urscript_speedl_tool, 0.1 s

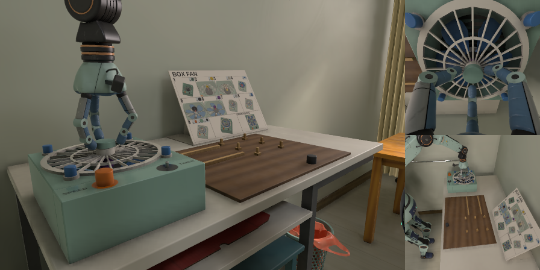R -201 126 548, -4 100 4, -99 -3 -15, 46, tips 0 -31 147, 29 17 147, -24 14 146. Base. Camera 255, 0 22 98, 100 2 0

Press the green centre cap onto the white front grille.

speedl(in_tool([0.000, 0.000, 0.000, 0.00, 0.00, 0.00]), a=5)
rq_move(169)
set_thumb([0.000, 0.000, 0.000])
set_index([0.000, 0.000, 0.000])
set_middle([0.000, 0.000, 0.000])
set_base([0.000, 0.000, 0.00])
